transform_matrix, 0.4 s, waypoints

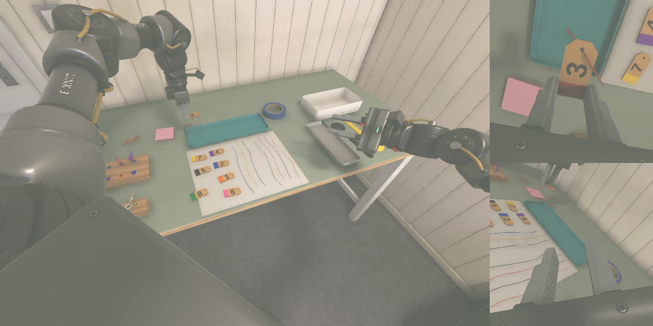R 660 87 222, 0 99 -17, 72 12 69, 30. L 552 596 127, -1 -1 -100, -59 -81 1, 29. Camera 117 43 587, 56 36 -74, 54 -84 0
right matrix: -0.697 0.717 -0.004 0.660 0.116 0.118 0.986 0.087 0.708 0.687 -0.165 0.222; gripper: 0.030
left matrix: 0.807 -0.591 -0.007 0.552 -0.591 -0.807 -0.005 0.596 -0.003 0.009 -1.000 0.127; gripper: 0.029

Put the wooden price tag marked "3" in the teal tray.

right matrix: -0.697 0.717 -0.005 0.660 0.114 0.118 0.986 0.087 0.708 0.687 -0.164 0.222
left matrix: 0.806 -0.592 -0.002 0.607 -0.592 -0.806 -0.001 0.556 -0.001 0.002 -1.000 0.053; gripper: 0.001
